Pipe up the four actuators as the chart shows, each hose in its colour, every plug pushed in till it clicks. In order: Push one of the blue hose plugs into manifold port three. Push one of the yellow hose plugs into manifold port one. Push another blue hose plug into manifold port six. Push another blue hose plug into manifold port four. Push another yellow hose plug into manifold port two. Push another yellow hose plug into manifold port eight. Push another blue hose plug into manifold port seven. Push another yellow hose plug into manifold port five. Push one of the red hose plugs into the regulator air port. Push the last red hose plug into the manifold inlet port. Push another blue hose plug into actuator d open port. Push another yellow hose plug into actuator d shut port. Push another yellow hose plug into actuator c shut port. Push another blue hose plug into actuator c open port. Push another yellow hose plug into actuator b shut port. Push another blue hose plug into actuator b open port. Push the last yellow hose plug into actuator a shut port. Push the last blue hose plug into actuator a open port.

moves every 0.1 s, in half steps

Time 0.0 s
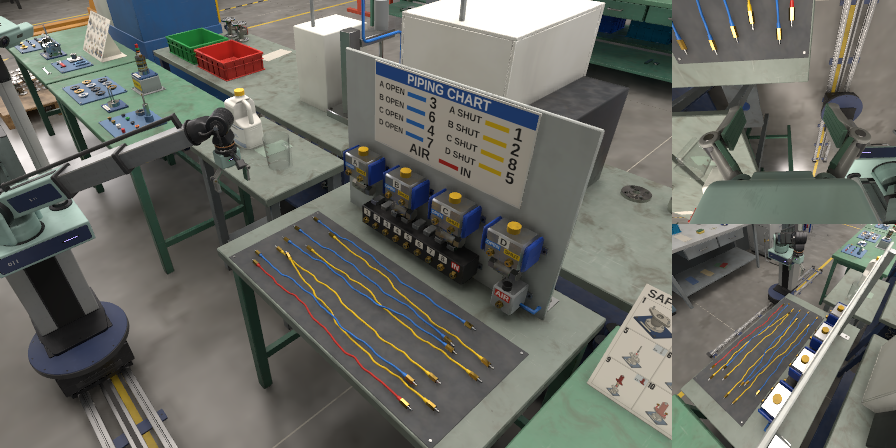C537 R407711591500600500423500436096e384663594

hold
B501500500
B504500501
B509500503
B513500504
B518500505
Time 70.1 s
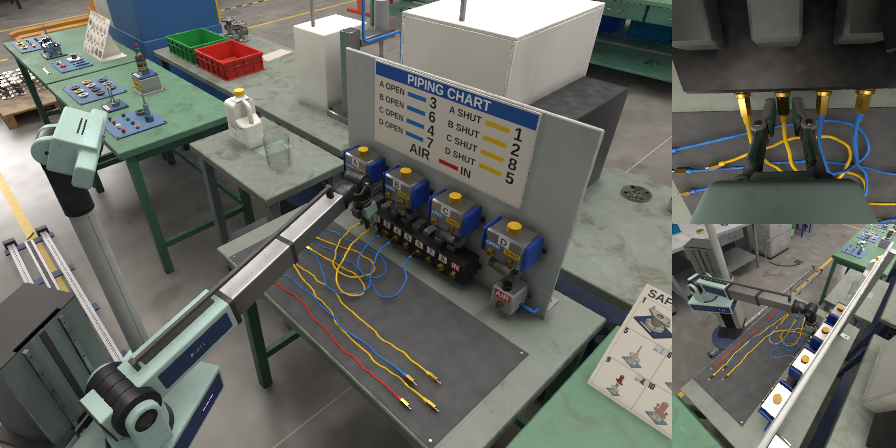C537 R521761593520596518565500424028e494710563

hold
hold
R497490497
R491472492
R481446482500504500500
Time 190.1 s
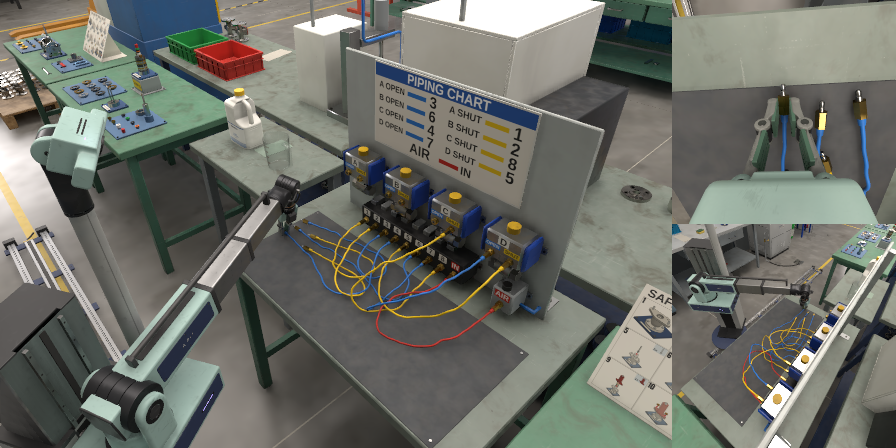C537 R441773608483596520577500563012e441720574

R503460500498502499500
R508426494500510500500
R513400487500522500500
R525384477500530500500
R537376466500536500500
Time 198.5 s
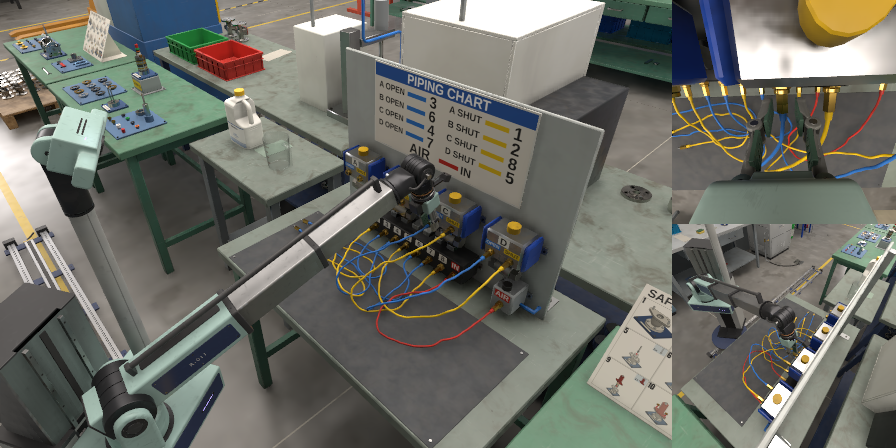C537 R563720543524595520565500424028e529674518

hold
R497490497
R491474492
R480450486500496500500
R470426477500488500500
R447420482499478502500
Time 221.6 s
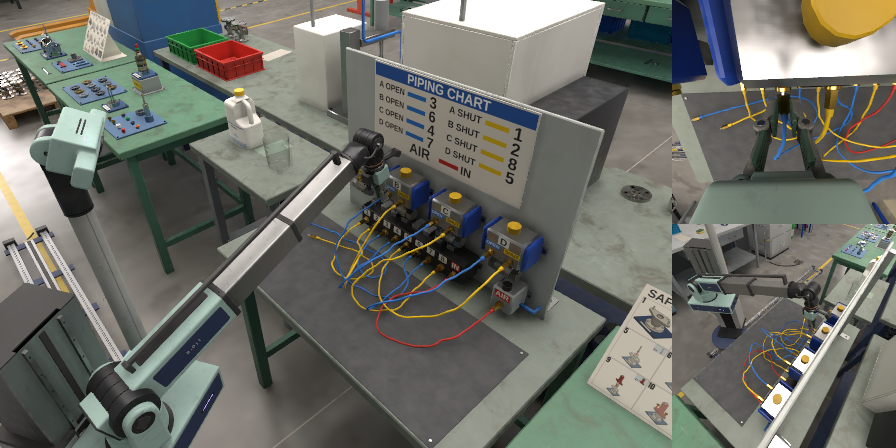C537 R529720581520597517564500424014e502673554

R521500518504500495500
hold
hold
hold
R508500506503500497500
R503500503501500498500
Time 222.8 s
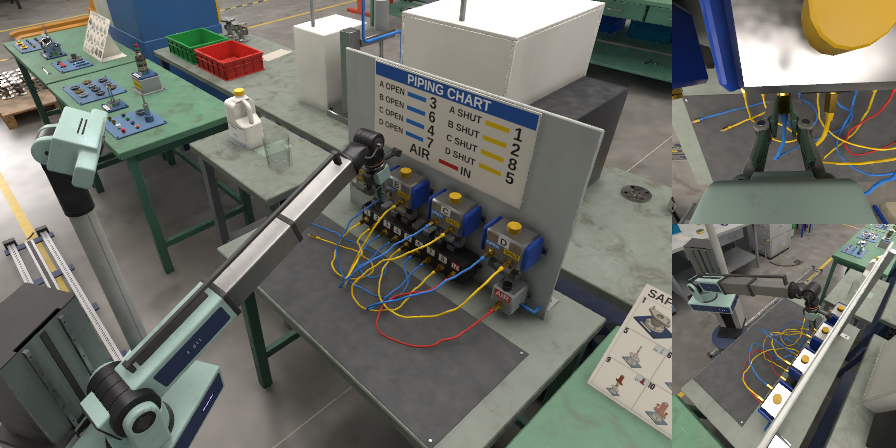C537 R530720581521596518564500424014e502673554

R497500497500500500513
hold
hold
hold
hold
hold
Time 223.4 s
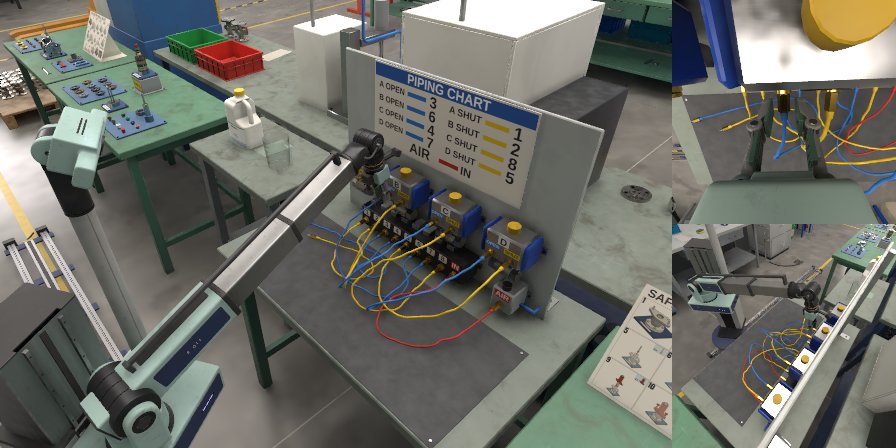C537 R530720581521596518564500424027e502673554

R497488497
R491470492
R482448485500494500500
R472428477500484500500
R460424479500472500500
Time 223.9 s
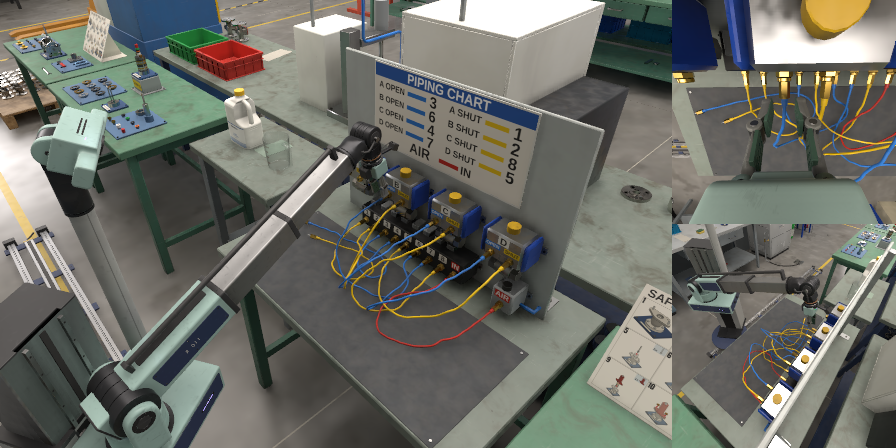C537 R528714579520596518566500425028e500667552

R445432488499462502500
R431446502499454502500
R419466518500448500500
R414480527500446500500
R412494533500446500500
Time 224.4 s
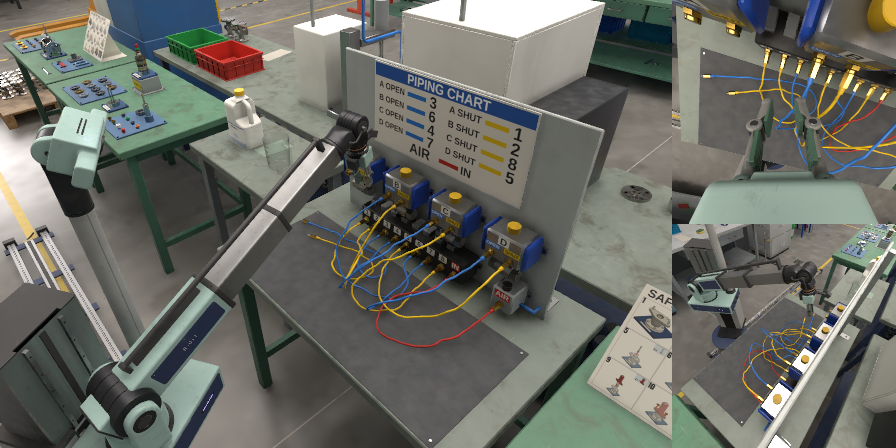C537 R513703580513596524587500451028e491658549

R414508537500448500500
R414522537500448500500
R419536537500446500500
R424548535499446502500
R429556532499446502500
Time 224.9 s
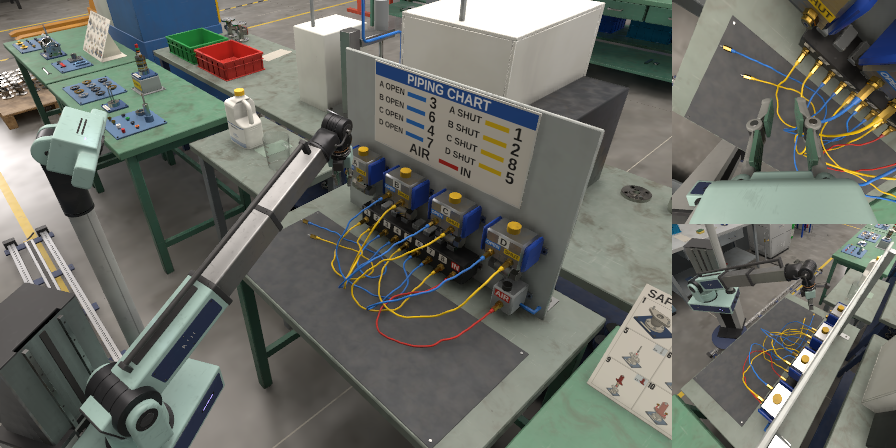C537 R497709588504596526599500485028e481662554

R433562530500446500500
R437566528500446500500
R443572525500448500500
R447576523500448500500
R448578522500448500500
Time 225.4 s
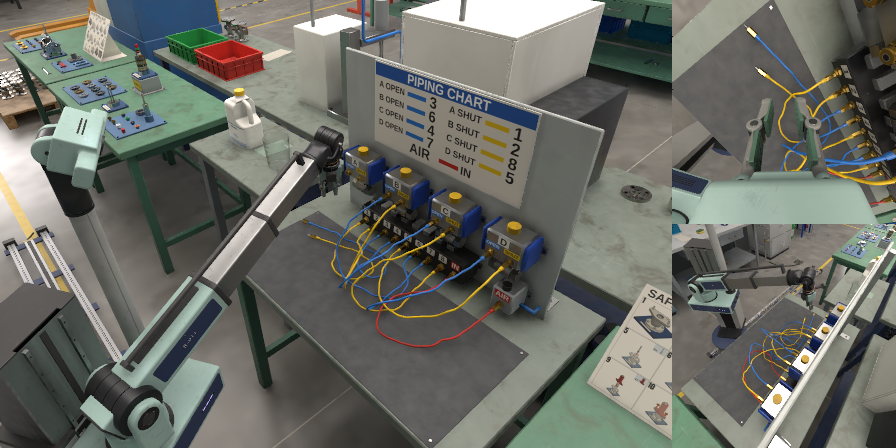C537 R485722593495596526598500521027e475674559

R451580521500446500500
R454582521500446500500
R455584520500446500500
R458584519500446500500
R460586516500448500500
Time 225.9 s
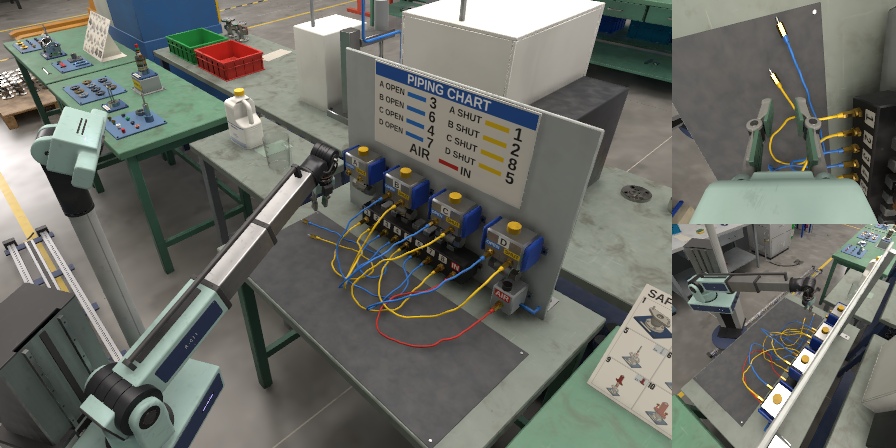C537 R476739597486597522584500555027e471688564

R464588514500448500500
R468590513500448500500
R475592511500446500500
R481586507500452500500
R488576505500464500500
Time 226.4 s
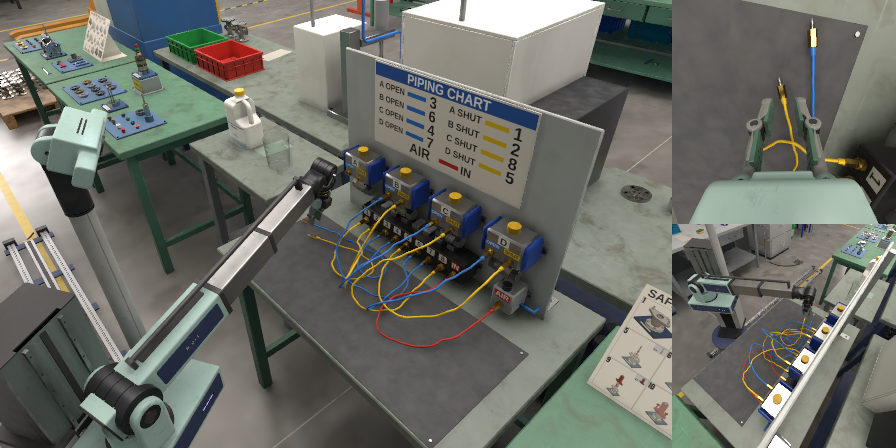C537 R471756599479597516560500580028e469704569

R492558504500478500500
R496534502
hold
hold
hold
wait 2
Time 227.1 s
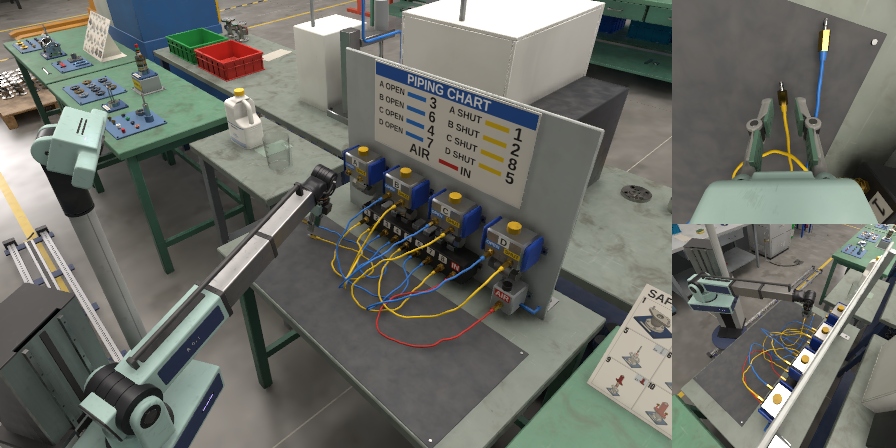C537 R470762600478597515554500584028e469710570

hold
R501516498500496500500
R503534497500492500500
R503550497500490500500
R503556497500492500500
R501550498500494500500
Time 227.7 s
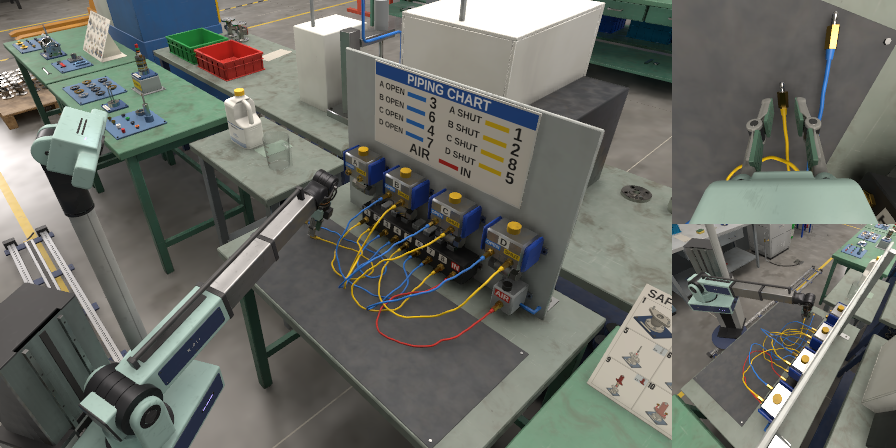C537 R471768599478597514551500586027e470716570

R501542498
hold
hold
R500506500
R500502500498500499472
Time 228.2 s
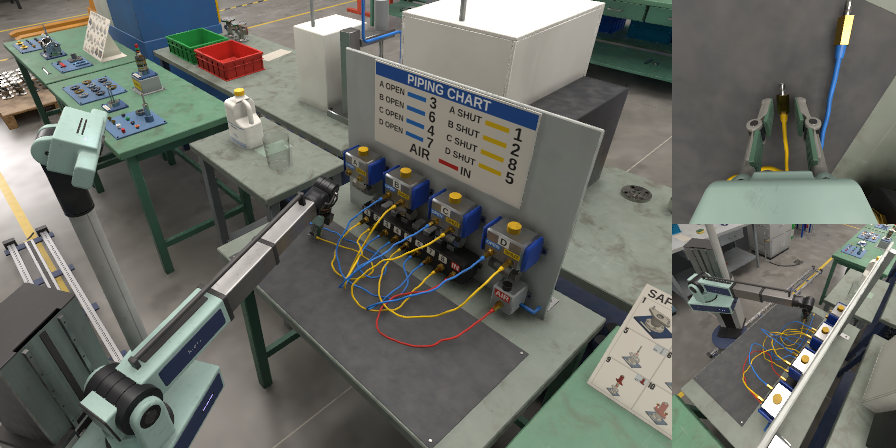C537 R471773599478597513550500587028e470720570

R500502500
hold
hold
hold
hold
R500482500
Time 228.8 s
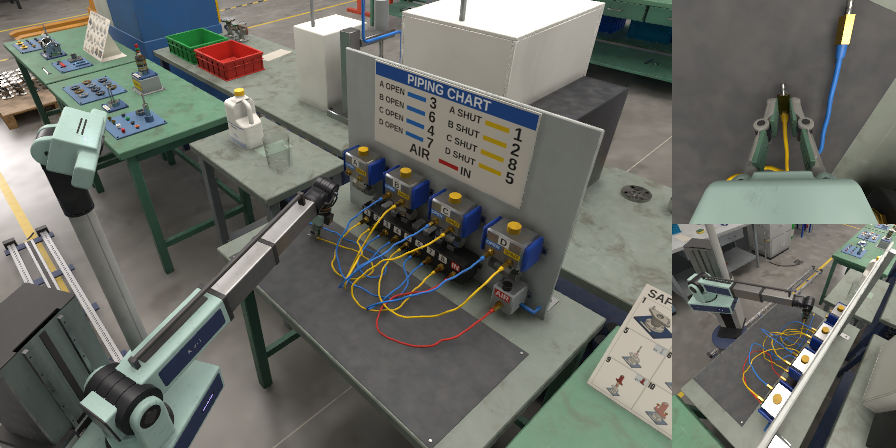C537 R471773599478597513550500587014e470720571

R500462500500504500500
R500440500500518500500
R500430500502532501500
R501426498502544501500
R501426498502548501500
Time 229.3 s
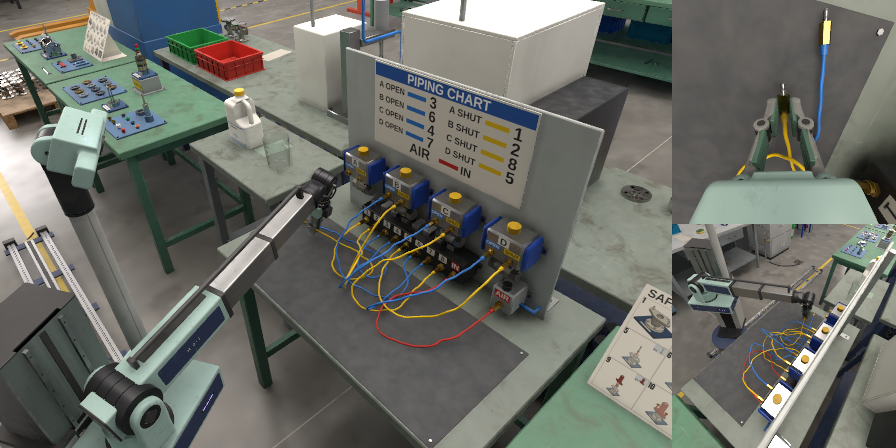C537 R471763599480597516561500580014e469711569

R503426497500550500500
R503426497500552500500
R504426498500552500500
R503426497500552500500
R504426495500552500500
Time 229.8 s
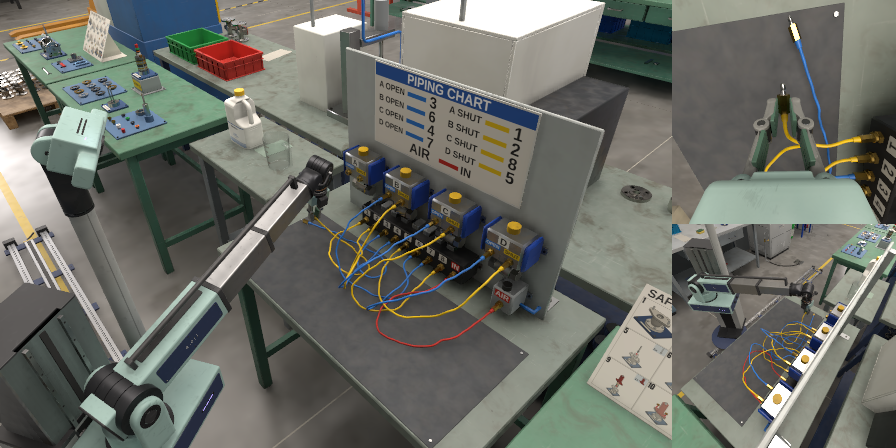C537 R471750598485597522582500557014e466699565

R505426494500552500500
R506426492500552500500
R508426491500552500500
R509428489500552500500
R512428486500552500500
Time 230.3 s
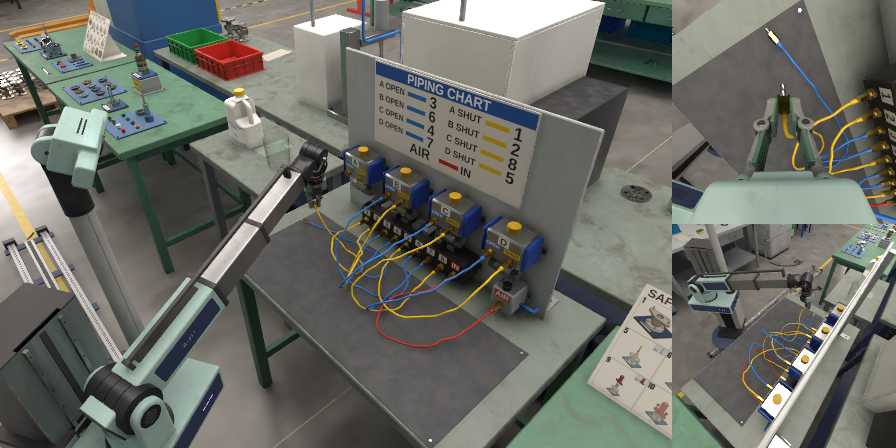C537 R473734597495597526598500522014e463686562

R511430483500552500500
R514430480500552500500
R518434476500552500500
R523436472500552500500
R530440470500552500500
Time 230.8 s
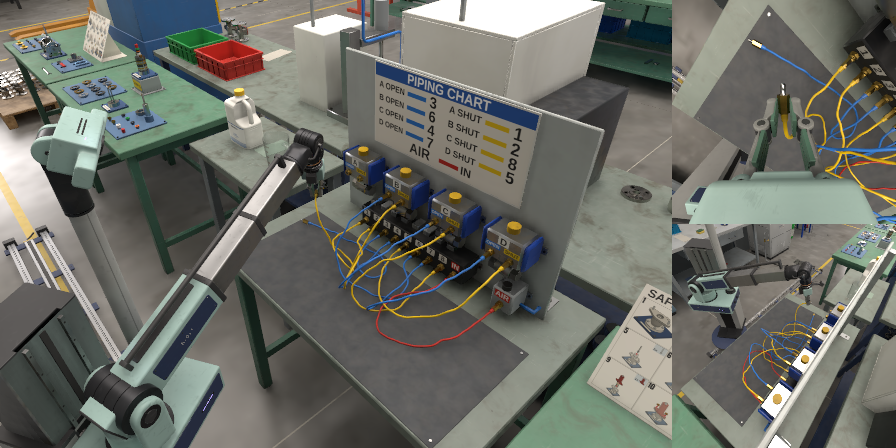C537 R476721593504596526599500487014e461674558

R536444473500552500500
R547454485500552500500
R557468498500552500500
R561488515500552500500
R561502527500552500500
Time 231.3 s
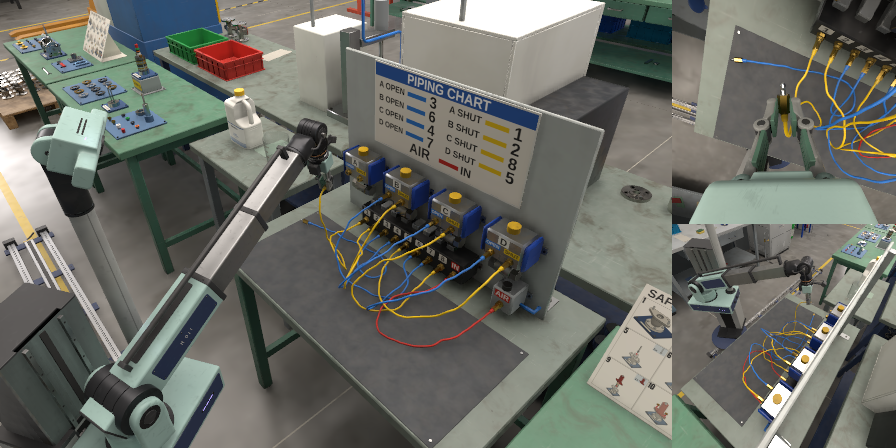C537 R485713591512596523588500453014e465667558

R559516536500552500500
R556522542500550500500
R556528545500546500500
R555528546500538500500
R552528544
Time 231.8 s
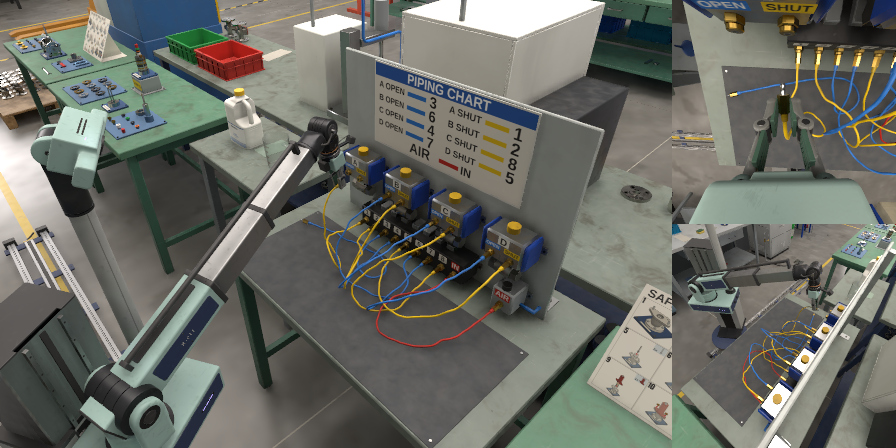C537 R496717598519596518569500427014e472670568

R544524537
R531518526500506500500
hold
hold
hold
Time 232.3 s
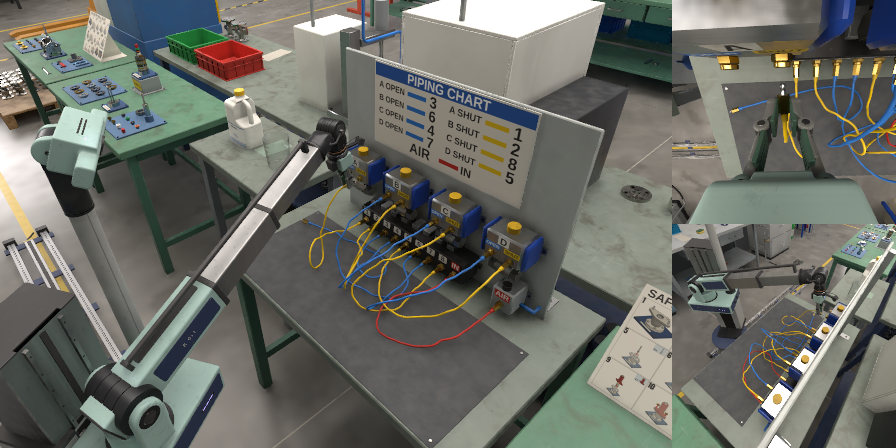C537 R502720603520596517564500423014e477673574

hold
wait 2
R506498505
R512498510498498499500
R518498515
R520500517
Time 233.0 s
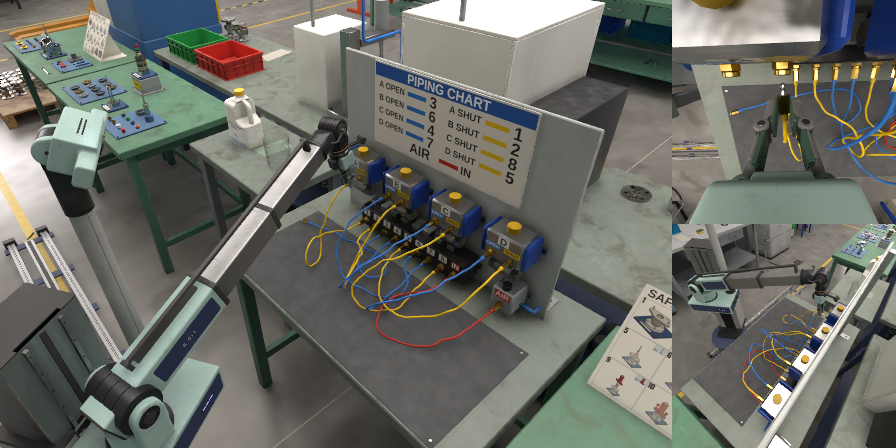C537 R504720605520596517565500424014e478673575

R520500517
R518500515
R517500514501500498500
R515500513
R514500512
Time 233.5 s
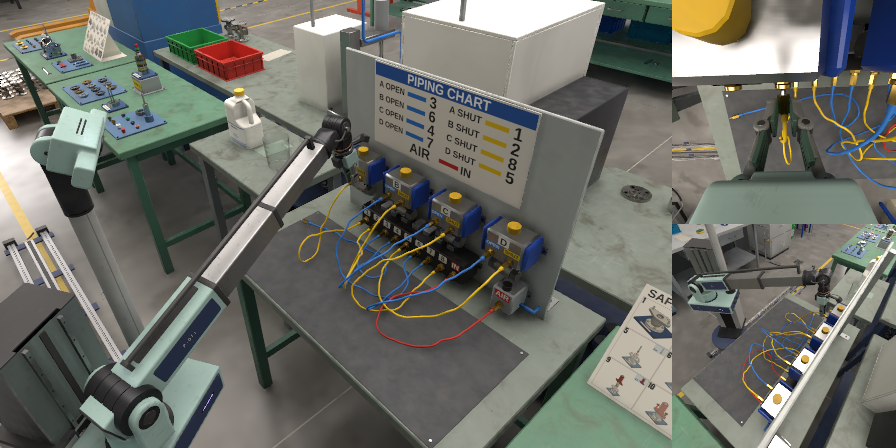C537 R506720607520596517565499424014e481673578

hold
hold
hold
R511500509
R515500513503500497500
R518500515
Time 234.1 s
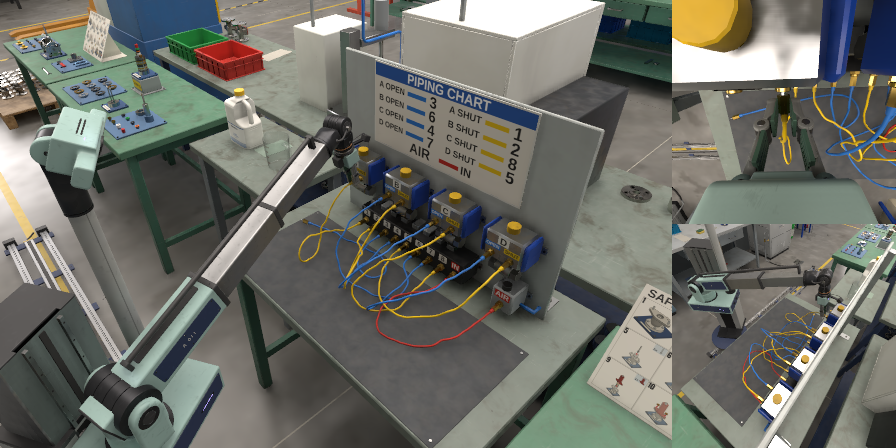C537 R507720608520597516565500424014e482673579

R520500517
hold
R514500512
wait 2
R508500506503500497500
R502500501501500498500
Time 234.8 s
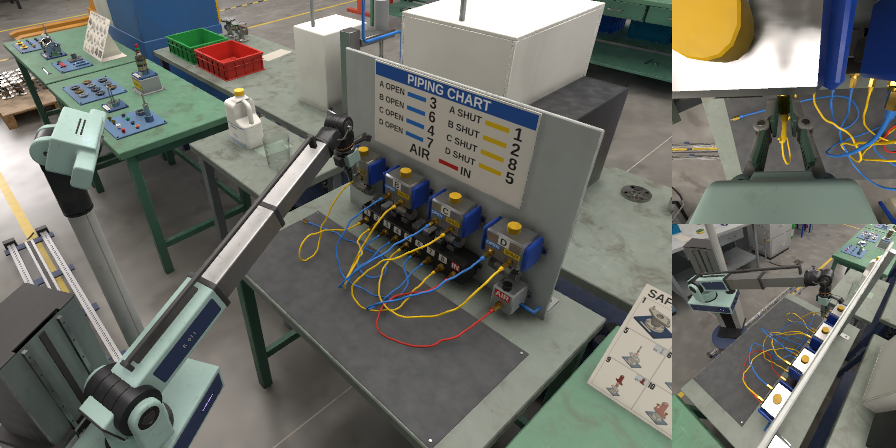C537 R508720608520597516565500424014e483673580

R498500499
R497500497
R495500496
hold
hold
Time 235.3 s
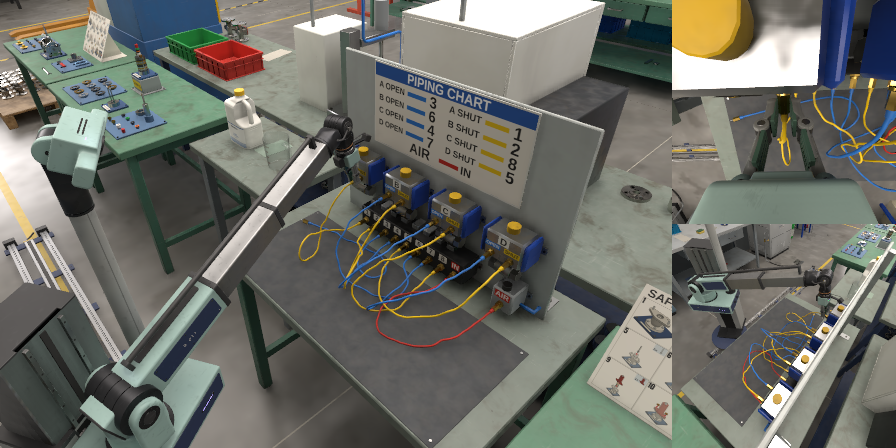C537 R508720608521596517565500424014e482673579

R495500496500500500513
hold
R497500497
hold
R497490497
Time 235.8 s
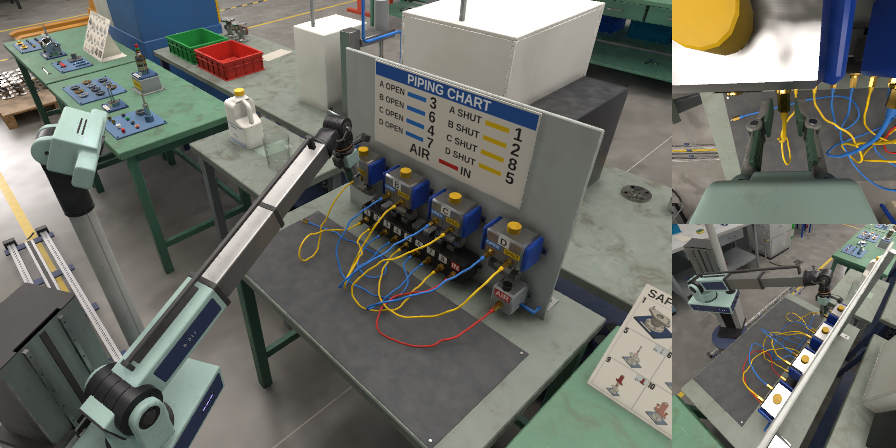C537 R507720608521596517565500424027e482673578

R491472492
R483452486500496500500
R477436481500488500500
R467432480500476500500
R455438488500466500500
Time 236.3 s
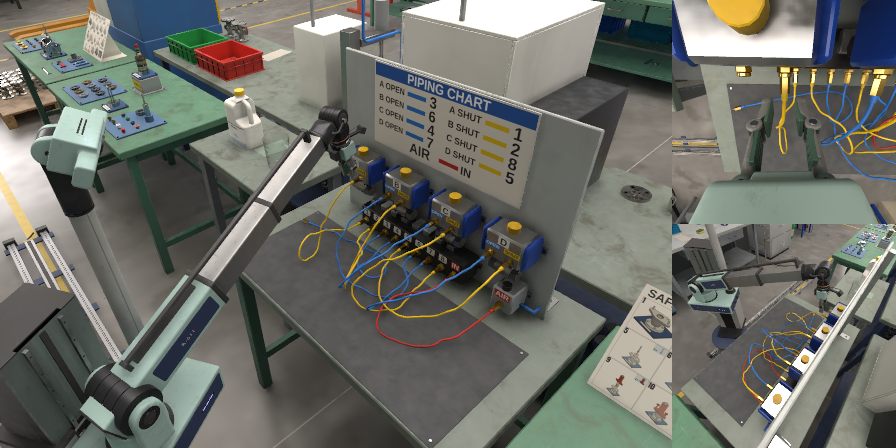C537 R504711605520596518569500427028e479665575

R442454501499456502500
R432472513500452500500
R427488522499450502500
R426498529500450500500
R425504534500450500500
